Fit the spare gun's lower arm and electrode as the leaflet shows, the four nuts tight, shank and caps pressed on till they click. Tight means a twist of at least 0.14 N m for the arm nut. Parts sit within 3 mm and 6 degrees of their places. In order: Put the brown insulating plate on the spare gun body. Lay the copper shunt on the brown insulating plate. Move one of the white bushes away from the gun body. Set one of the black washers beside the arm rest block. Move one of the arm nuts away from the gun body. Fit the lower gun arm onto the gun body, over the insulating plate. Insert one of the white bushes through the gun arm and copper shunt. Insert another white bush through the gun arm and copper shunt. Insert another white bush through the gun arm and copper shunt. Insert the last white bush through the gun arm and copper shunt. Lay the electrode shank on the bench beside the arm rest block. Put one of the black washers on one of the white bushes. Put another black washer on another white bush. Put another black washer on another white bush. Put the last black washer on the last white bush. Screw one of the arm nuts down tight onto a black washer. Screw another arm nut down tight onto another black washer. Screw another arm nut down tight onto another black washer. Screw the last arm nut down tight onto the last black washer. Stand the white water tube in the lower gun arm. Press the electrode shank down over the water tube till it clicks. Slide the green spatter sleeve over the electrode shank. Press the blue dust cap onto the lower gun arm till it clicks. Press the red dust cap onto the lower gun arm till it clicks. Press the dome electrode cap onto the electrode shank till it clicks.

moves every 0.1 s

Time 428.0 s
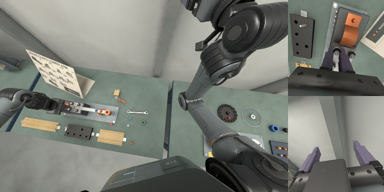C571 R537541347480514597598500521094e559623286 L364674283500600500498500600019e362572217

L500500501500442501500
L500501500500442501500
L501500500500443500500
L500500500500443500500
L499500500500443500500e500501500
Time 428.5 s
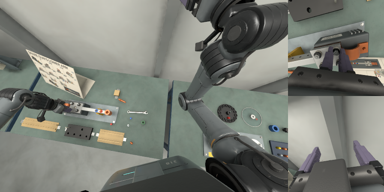C571 R537541347480514597598500521094e559623286 L364674283500600500410500544019e363575217

L500500499500443500500
L500499500500443500500
L500500500500443500500
L500500500500443500500
L500500500500447500481e500501499
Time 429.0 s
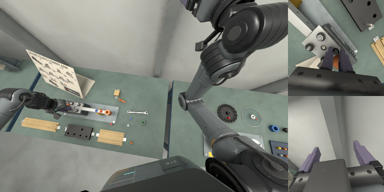C571 R537541347480514597598500521094e559623286 L364674283500600500419500441019e363577216

L500500500500466500500
hold
hold
hold
L499501499500500500500
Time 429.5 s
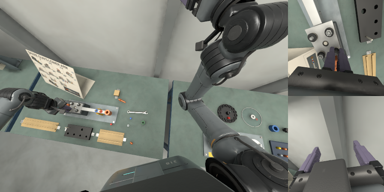C571 R537541347480514597598500521094e559623286 L364673284500600500440500420012e363577216

L499501499500504500500
L499501499500524500500
L499501499500546500500
L499501499500556500500
L499501499500558500500e500496501
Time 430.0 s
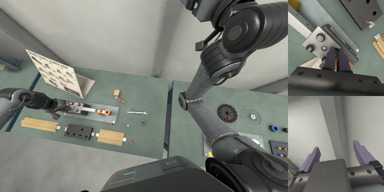C571 R537541347480514597598500521094e559623286 L364673284500600500406500465012e363576216

L499501499500558500500
L500501499500558500500
L500501499500557500500
L500501499500557500500e500494501
L500501499500557500500
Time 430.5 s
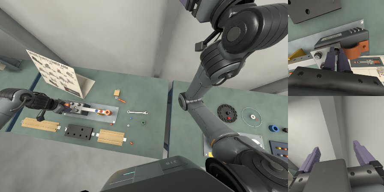C571 R537541347480514597598500521094e559623285 L364674284500600500426500567012e363574217

L500501499500558500500
L500501499500558500500
L500501499500557500500
L500501499500557500500e500494502
L500501499500557501500
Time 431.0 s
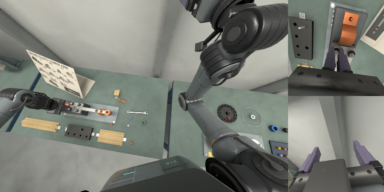C571 R537541347480514597598500521094e559623285 L364674284500600500526500597012e363572218

L500501499500557501500
L500501498500557500500
L500501498499558500500
L500501498499558500500e501493503
L500501498500557500500
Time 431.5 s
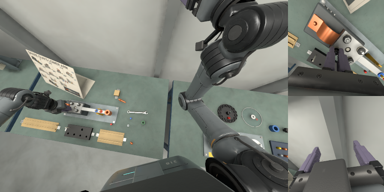C571 R537541347480514597598500521094e559623286 L364674284500600500598500521012e363570219

L500501498500557500500
L500501498499557500500
L500501498499557500500
L499501498499557500500e501493504
L499501498500554500510
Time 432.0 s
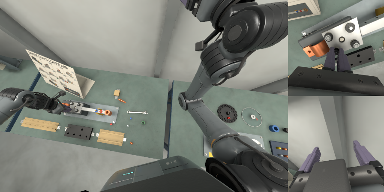C571 R537541347480514597598500521094e559623286 L364674284500600500564500424012e363567220

L499501498499533500507
L499501498499511500500
hold
hold
hold
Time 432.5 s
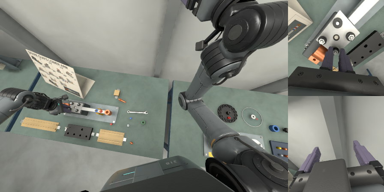C571 R537541347480514597598500521094e559623286 L364674283500600500539500408019e363566220

hold
hold
L500500501500477500500
L500500501500454501500
L500500500500445501500
L500500500500444500500e500502498
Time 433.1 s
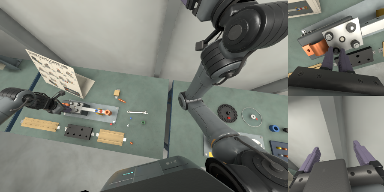C571 R537541347480514597598500521094e559623286 L364674283500600500582500442019e363568219

L500500500500445500500
L500500501500445500500
L500501500500445500500
L500500500500445500500
L500500499500445501500
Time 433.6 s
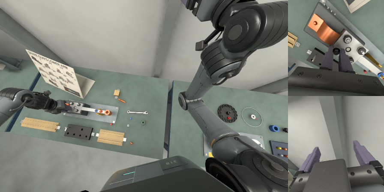C571 R537541347480514597598500521094e559623286 L364674283500600500591500542019e363570218

L500500500500449501497e500501500
L500500501500468500500
L500501501
hold
L500502500500500500481
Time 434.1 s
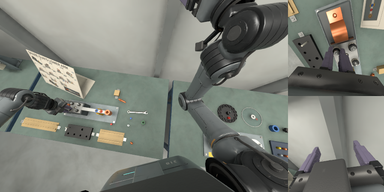C571 R537541347480514597598500521094e559623286 L364674283500600500560500580019e363571218

L500503500
hold
hold
hold
hold
L500503498500503500500
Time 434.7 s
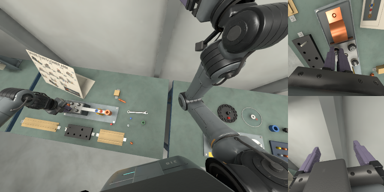C571 R537541347480514597598500521094e559623285 L364674284500600500560500580012e363571218

L500503498500519500500
L500503498500536500500
L500503498500543500500
L500502498500543500500
L500501498499536500500
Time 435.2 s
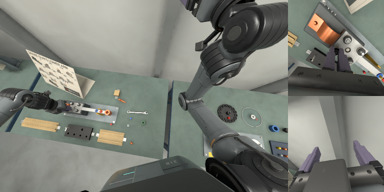C571 R537541347480514597598500521094e559623285 L364674284500600500596500528012e363570218

L500500498499529500500
L500499498500528500500e499494502
L500499498500526500500
L500499498499517500500
hold
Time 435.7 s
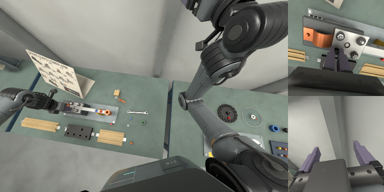C571 R537541347480514597598500521094e559623286 L364674284500600500599500489012e363568219

hold
L500499498500520500500
L500500498500536500500
L499500498499527500500
L499500498499511500500
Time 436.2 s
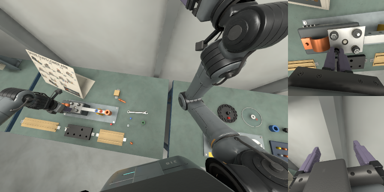C571 R537541347480514597598500521094e559623286 L364674284500600500590500456012e363568219

hold
hold
L499500498500520500500
L499500498500536500500
L500500499500527501500
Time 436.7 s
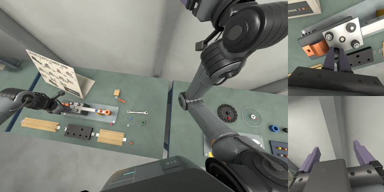C571 R537541347480514597598500521094e559623286 L364674283500600500572500430014e363568219

L500500499499511501500
L501500500499503500500
hold
hold
L501500500500500499510
L501500500500500499507
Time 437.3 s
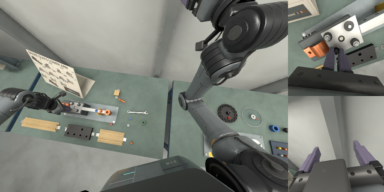C571 R537541347480514597598500521094e559623286 L364674283500600500568500427014e363567220

hold
hold
L499496500
L500490499
L509484497500499500500
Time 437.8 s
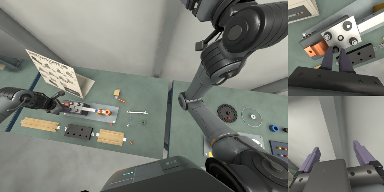C571 R537541347480514597598500521094e559623286 L364671283500600500568500427021e363567219

L523480493500496500500
L537483489500493500503
Re501500500 L545490487500491500500e499495495
L550498485499491500500
L551502485499491500500
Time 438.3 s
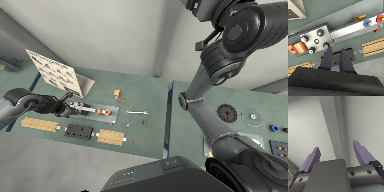C571 R537541347480514597598500521094e559623286 L387665276500600500578500438024e362565215

L551506485500490500500
L550508485500490500500
L550509485500491500500
L550510486500491499500e509504526
L549512486500491499500
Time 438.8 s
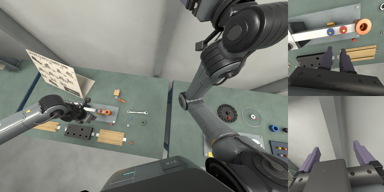C571 R537541347480514597598500521094e559623286 L414670268500600500588500453024e364567224

L549513486500491500500
L549514485500491500500
L549516486500491499500
L548518486500491499500
L547519486500491500500e531521541
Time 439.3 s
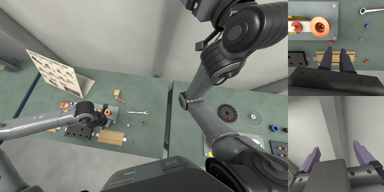C571 R537541347480514597598500521094e559623286 L441679260500600500595500468024e375576244

L546521486500491500500e536522540
L545524487500491500500
L542528488500492500500
L538532489500493500500
L527530491500495500500
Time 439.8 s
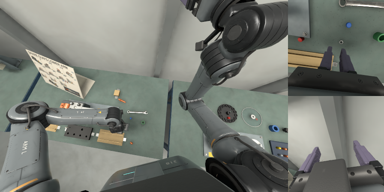C571 R537541347480514597598500521094e559623286 L464694253499600499599501483024e396591262

L514524495500497499500
L504515499
L501506500
L501501500
L500500500
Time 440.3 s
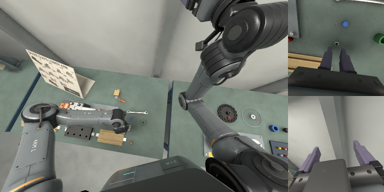C571 R537541347480514597598500521094e559623286 L466699252500600500599500485024e400597262

hold
L500501501500504500500
L501503504500512500500
L501508506500519500500
L501515508500525500500
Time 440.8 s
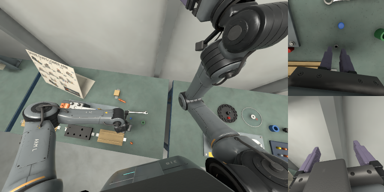C571 R537541347480514597598500521094e559623286 L466702254500600500593500464024e401597263

L501518506500521500500
L500515503501510500500
L500509500501503500476
L500503500500500500500
hold
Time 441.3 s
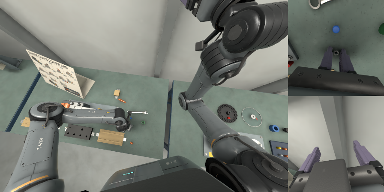C571 R537541347480514597598500521094e559623286 L467708256500600500587500451015e403599263

hold
hold
hold
hold
hold
L500493500
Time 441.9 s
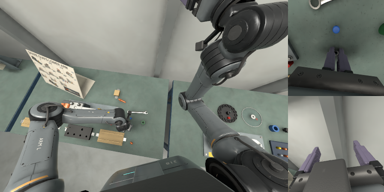C571 R537541347480514597598500521094e559623286 L467708256500600500587500451012e403599263

L499484500500499500500e498488504
L496469502500494500500
L492457504500488500500
L484454507500478500500
L478455509500468500500
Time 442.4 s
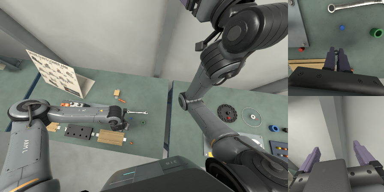C571 R537541347480514597598500521094e559623285 L463690257500600501595500468012e396589263

L473461511499460501500
L470468512499456501500e473475482
L469474513500455500500e472478477
L469479513500456500500e474483475
L469483512500456500500e478486475
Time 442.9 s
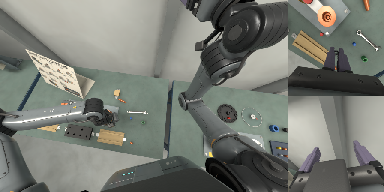C571 R537541347480514597598500521094e559623286 L447673264500600500588500547012e380576252

L470486513500455500500e482483478
L470488513500455500500e483481479
L470490513500456500500e484487478
L469491512500456501500e485492478
L469493512500456501500
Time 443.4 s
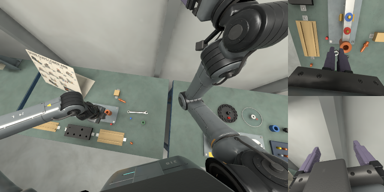C571 R537541347480514597598500521094e559622286 L430666271500600500523500597012e371568239

L470494513500456500500
L470495513500455500500
L469496512500455500500
L469497512500456500500e493497485
L469498512500456500500e495496490
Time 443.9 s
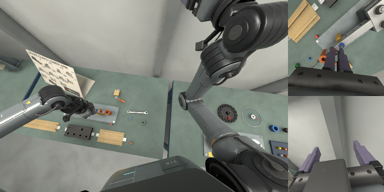C571 R537541347480514597598500521094e559623286 L413663278500600500442500581012e366568229

L470499514501456501500
L470500513500456501500
L470501512500455500500
L469501513501455500500
L469502512501456500500
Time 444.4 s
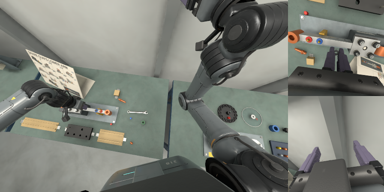C571 R537541347480514597598500521094e559623286 L396664285500600500400500509012e365569225

L470504512500456500500e500501501
L470505512500456500500
L472506513501459501500
L475509510500463501500
L484510507500476500500
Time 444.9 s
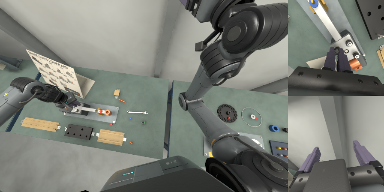C571 R537541347480514597598500521094e559623285 L381667292500600500424500435012e365571226

L493510503500490500500
L498506500501497500500
hold
L499500500500500500500
hold
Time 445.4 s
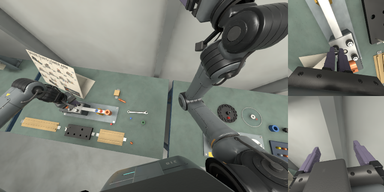C571 R537541347480514597598500521094e559623286 L379670292500600500431500428012e365573226

hold
hold
hold
L501501500
L501503500
L501504500
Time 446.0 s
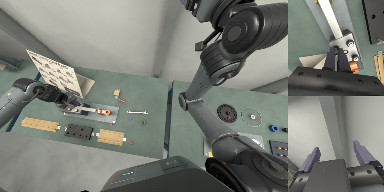C571 R537541347480514597598500521094e559623285 L379671292500600500430500428012e365573226

L500504500
L500504500
L500504500
L500503500
hold
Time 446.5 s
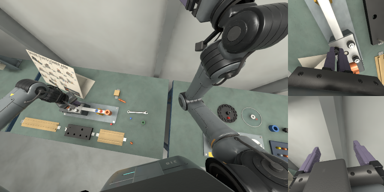C571 R537541347480514597598500521094e559623285 L379673292500600500430500428012e366574227

hold
hold
L500500499500524500500e500495503
L500500499500549500500
L500500499500557500500
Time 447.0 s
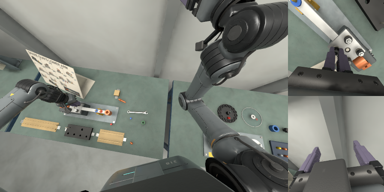C571 R537541347480514597598500521094e559623286 L379673292500600500405500468012e366572227

L500500499499557500500
L500500499499558500500e501494505
L500500499500558501500
L500500499500558501500
L500500499499558500500e502493503
